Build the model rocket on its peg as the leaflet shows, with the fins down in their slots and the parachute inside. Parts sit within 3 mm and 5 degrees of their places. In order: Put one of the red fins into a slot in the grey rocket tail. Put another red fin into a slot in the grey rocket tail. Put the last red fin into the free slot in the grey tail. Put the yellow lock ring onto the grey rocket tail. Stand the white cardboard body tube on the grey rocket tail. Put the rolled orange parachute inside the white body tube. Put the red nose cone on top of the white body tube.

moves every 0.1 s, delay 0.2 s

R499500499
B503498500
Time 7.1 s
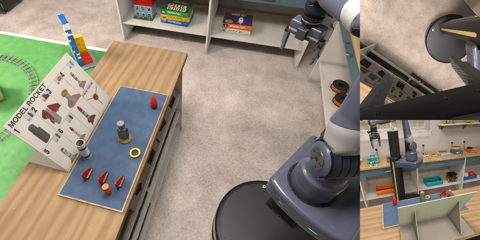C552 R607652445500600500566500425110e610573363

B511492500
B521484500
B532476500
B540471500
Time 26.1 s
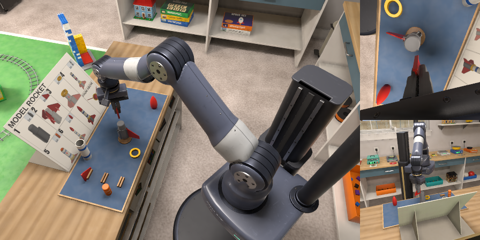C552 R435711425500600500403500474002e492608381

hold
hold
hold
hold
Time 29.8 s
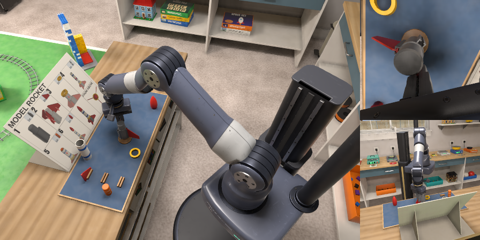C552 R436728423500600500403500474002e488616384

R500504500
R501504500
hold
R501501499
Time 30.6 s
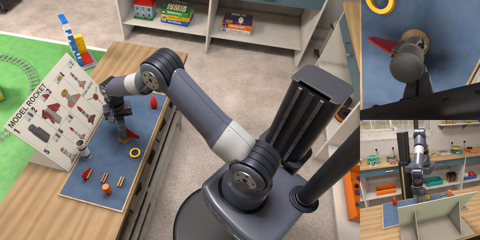C552 R436731423500600500403500474002e487617384

hold
hold
R500498500
R500493500
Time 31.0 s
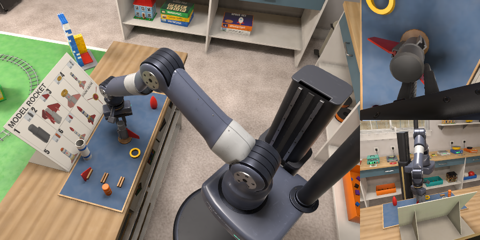C552 R436731423500600500403500474015e487617384

R501485499
R501473499
R500462499
R499454496500501500500
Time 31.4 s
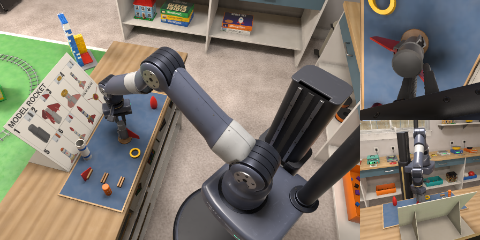C552 R436726423500600500403500474015e489614383

R495451489500503500506
R486465471500507500500
R477484455500510500506
R473499447500513500500
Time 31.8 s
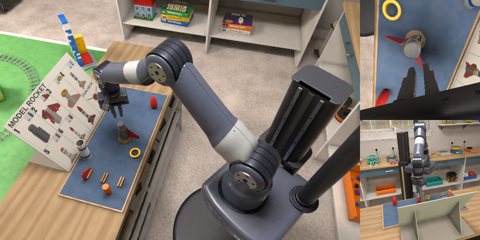C552 R434707420500600500403500477021e493604376

R473506446500514500505
R473510444500515500500
R474513447500515500500
R474518448499515500500
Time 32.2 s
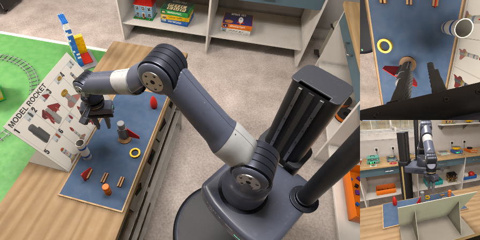C552 R422707397500600500400500497030e487604365

R475521450499514500500
R479524457500511500500
R483526466500509501500
R490523480500506501500
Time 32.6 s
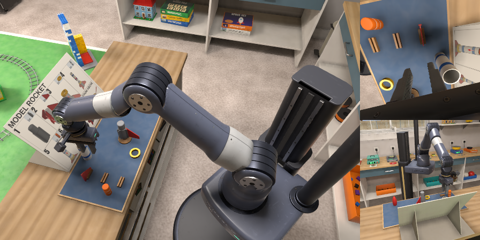C552 R411715375501600500402501518030e478612355

R497517492
R500508498
R501502500
R501499500
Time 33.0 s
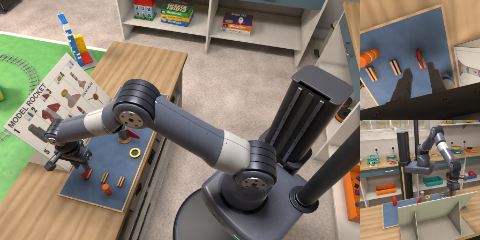C552 R407724367500600500403500525030e474617353

hold
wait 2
R501499501
hold
hold
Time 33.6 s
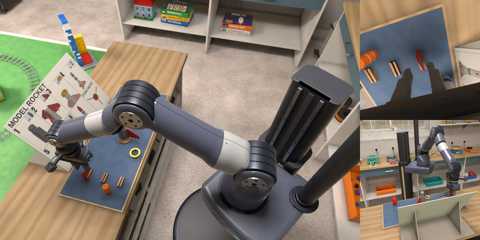C552 R407724367500600500403500525030e474617353

hold
R501503500
R501508500500501500494
R501516500
R501522500500500500495
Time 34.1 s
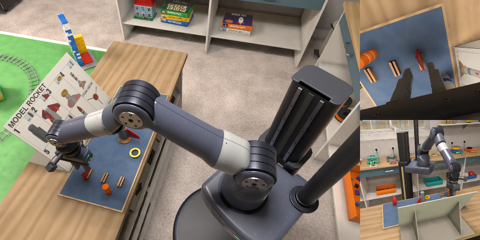C552 R407726368500600500403500525030e474618353

R501522500
R501517500
R501511500
R501506500
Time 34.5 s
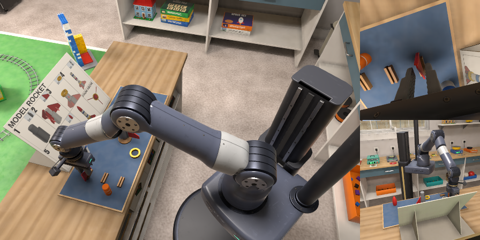C552 R407734368500600500403500526021e471623354

R501502500
hold
R501499500500500500479
hold
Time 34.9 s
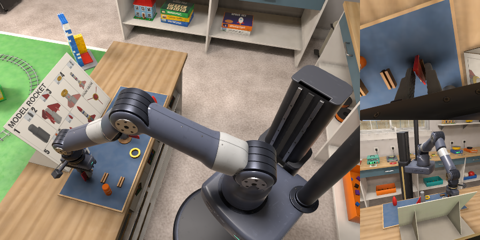C552 R407737368500600500403500526021e470624354

hold
hold
hold
hold
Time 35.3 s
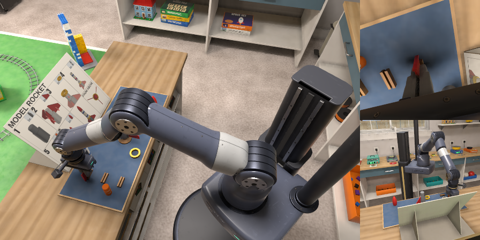C552 R407737368500600500403500526002e470624354

R501493500
R501486501500498500500
R504476504500486500500
R507470509500472500500
R510469516500460500500
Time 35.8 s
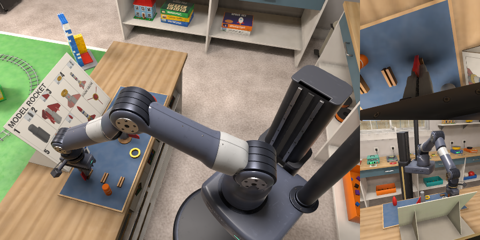C552 R407733368500600500402500522002e472620354

R513473520500454500500
R514476522499451500500
R515480521500450500500
R514482521500450500500
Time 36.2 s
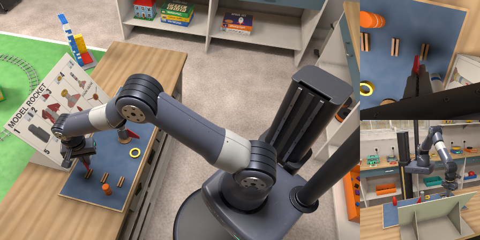C552 R412721375500600500408500462002e478612358

R514483521500451500500
R514484523500450500500
R515485523500450500500
R516485523500450500500
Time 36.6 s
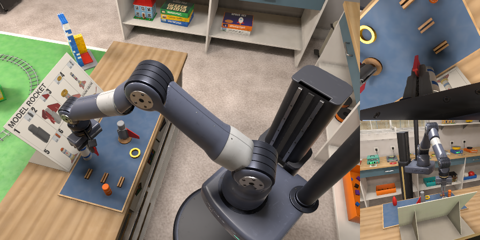C552 R418713385500600500458500409002e484606362

R516486524500451500500
R518487528501450500500
R519492529501454500500
R516504524500465500500
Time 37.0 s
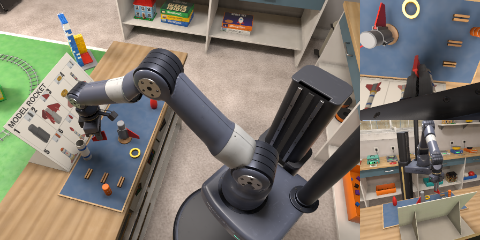C552 R424707396500600499531499405002e489602367

R511516516500478500500
R507520509500489500500
R504514504
R502508501
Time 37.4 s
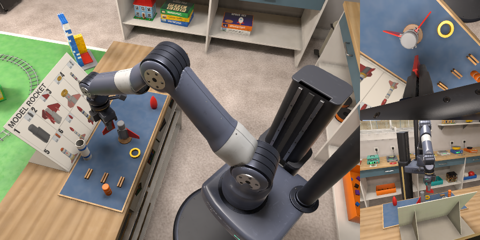C552 R430710405500600500570500429002e490604371

R501502500
hold
hold
hold
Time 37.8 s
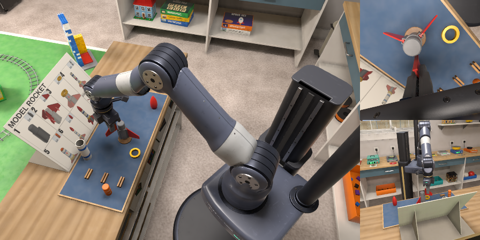C552 R431714406500600500571500429002e490605372

hold
R500499498
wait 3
R501500500
R502502501
R503503502501500500500
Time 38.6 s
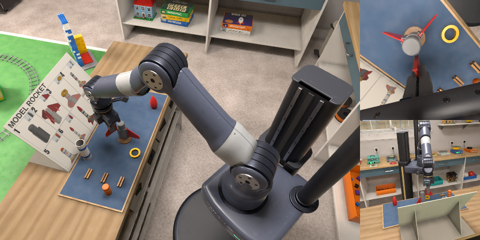C552 R431714405500600500571500429002e489605372

R502503501
R501503500
R501503500
R501503500
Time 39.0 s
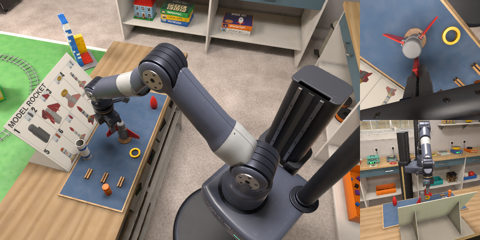C552 R431715406500600501571500429002e489605372

R501503500
R501504499
R501504499
R500505499
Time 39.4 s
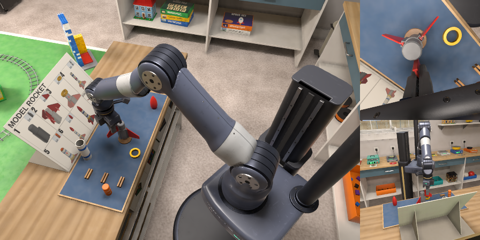C552 R431717406500600501571500429002e489606373

R500505500
R500504500
R501504500
R501505499
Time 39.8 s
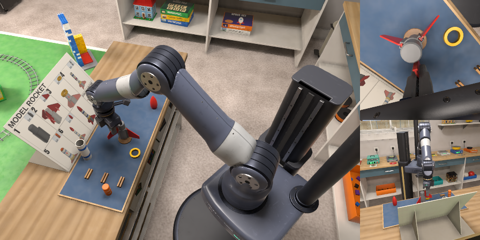C552 R431719406500600501571500429002e488607373

R501505499
R501505499
R501504500
R500504500
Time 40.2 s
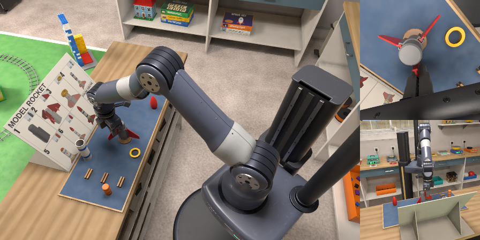C552 R431722406500600501571500429002e487609373

R500504500
R501505499
R501505499
R500505500
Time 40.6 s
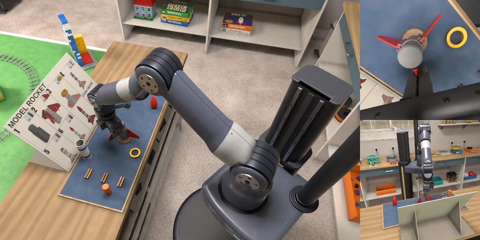C552 R431724406500600501571500429002e486610374

R500505500
R501504500
R501504499
R501505499
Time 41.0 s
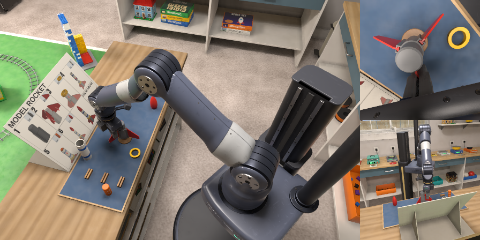C552 R431726406500600501571500429002e485611374

R501505499
R501504500
R500504500
R500504500
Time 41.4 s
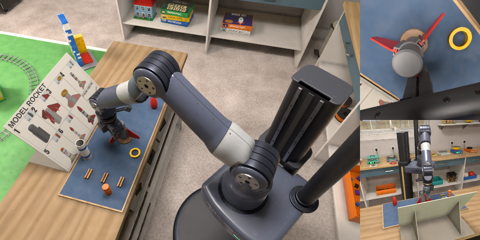C552 R431729406500600501571500429002e485612375

R501504499
R501503499
hold
hold
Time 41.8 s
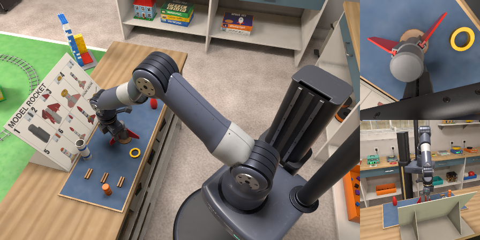C552 R431730406500600501571500429002e484614375

R501500500500500501514
R501499500500500501513
R500499500
hold
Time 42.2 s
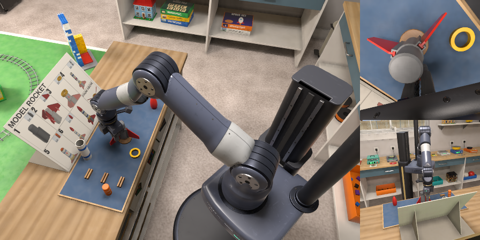C552 R431731406500600501571501429015e484613375

R500496499
R501489499
R501478499500499500504
R501466499500498500500
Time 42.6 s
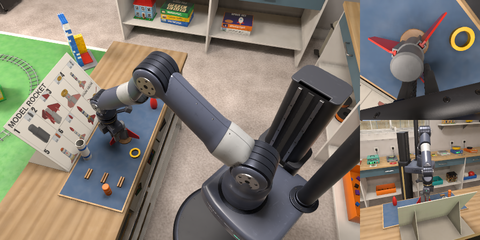C552 R431729406500600501571501429015e485612375

R509464495500493500532
R524469486500483500500
R535490479500475499540
R539517476500471499533
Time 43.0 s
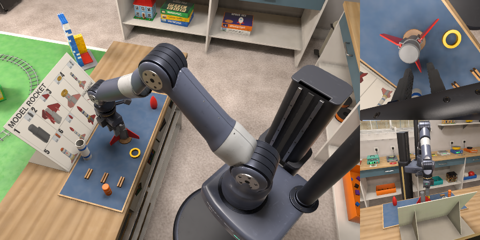C552 R436715403500600501579501439037e492602371

R534537479499472500500
R527543483499476500500
R517536490500483500500
R508526495500491500500
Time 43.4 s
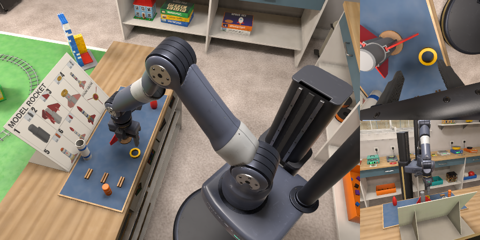C552 R450727395500600500597500475070e493600370

R502514498500497500500
hold
hold
hold
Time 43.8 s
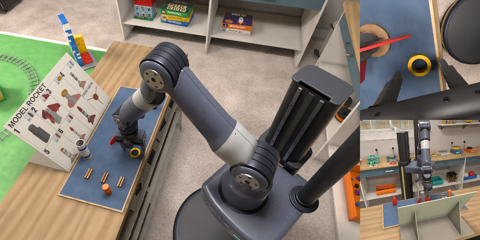C552 R452735393500600500599500484070e490604372

R500503500
R500507500500500500488
R500511500
R500512500
R501510500
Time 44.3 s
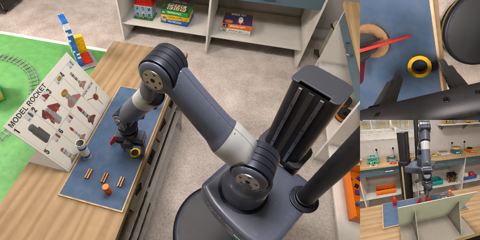C552 R452737393500600500599500484061e489606372

R500505500
hold
hold
R501500499500500500460
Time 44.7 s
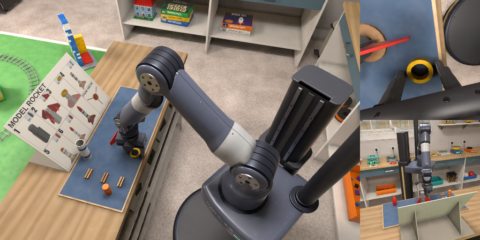C552 R452741394500600500599500484058e487608373

R501500499500500500460
R501500500500500500460
R501499500500500500460
R500499500500500500490
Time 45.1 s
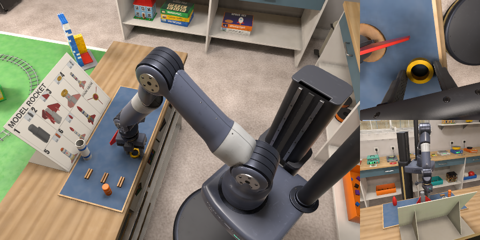C552 R452741393500600500599500484045e487608373

R500500500500500500490
R501500499500500500490
hold
hold
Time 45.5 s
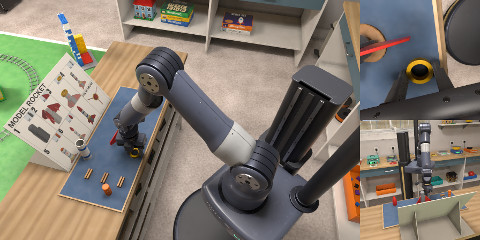C552 R452741394500600500599500484045e487608373

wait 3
R500493500
R500484500
R499471502
R497459505
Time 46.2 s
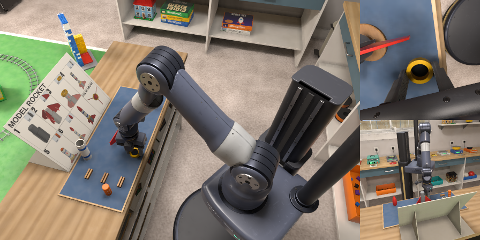C552 R452738394500600500599500484045e488606372

R493450510
R489447516
R484449524
R480458530
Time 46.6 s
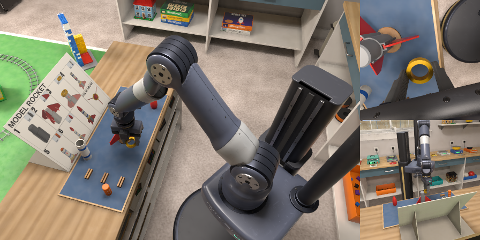C552 R449717398500600500599500484045e497596369

R478477532
R479496530501500500500
R487509519
R496513506
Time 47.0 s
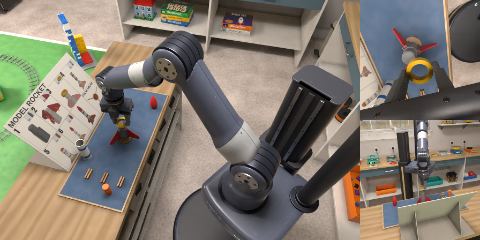C552 R440706411500600500599500484045e497599373

R500508500
R500502499
hold
hold
